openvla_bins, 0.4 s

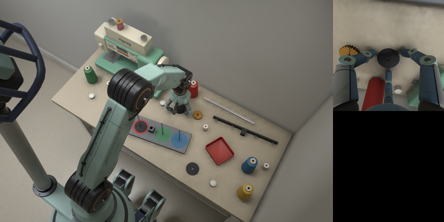R 63 -19 1372, 4 46 89, -69 -63 36, 66, tips 0 -41 147, 36 20 147, -35 21 147. Base. Camera 1230, -3 -46 -89

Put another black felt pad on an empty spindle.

128 129 129 128 128 128 77 128 138 128 119 123 128 136 123 128 128 128 128
